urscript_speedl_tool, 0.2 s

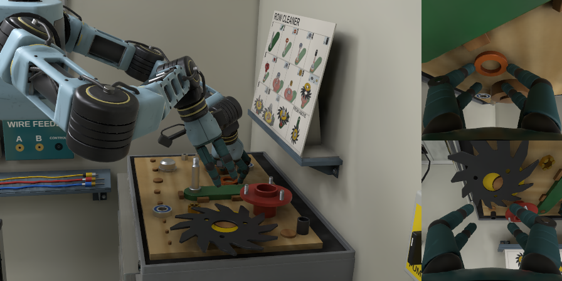R 35 386 1026, 42 91 8, -20 0 98, 56, tips 18 -36 131, 19 36 131, -19 36 131, -19 -36 131. L 72 525 1373, 11 90 42, -97 0 26, 48, tips 18 31 131, 19 -34 131, -19 -25 130, -19 25 130. Base. Camera 563, 1 30 95, 100 -4 0

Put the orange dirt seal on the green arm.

speedl(in_tool([0.000, 0.000, 0.000, 0.00, 0.00, 0.00]), a=5) # right
rq_move(126) # right
set_thumb([0.000, 0.000, 0.000]) # right
set_index([0.000, 0.000, 0.000]) # right
set_middle([0.000, 0.000, 0.000]) # right
set_ring([0.000, 0.000, 0.000]) # right
speedl(in_tool([-0.004, 0.003, -0.011, 0.00, 0.00, 0.00]), a=5) # left
rq_move(178) # left
set_thumb([0.000, 0.000, 0.000]) # left
set_index([0.000, 0.000, 0.000]) # left
set_middle([0.000, -0.002, 0.005]) # left
set_ring([0.000, 0.007, 0.005]) # left
set_base([0.000, 0.000, 0.00])
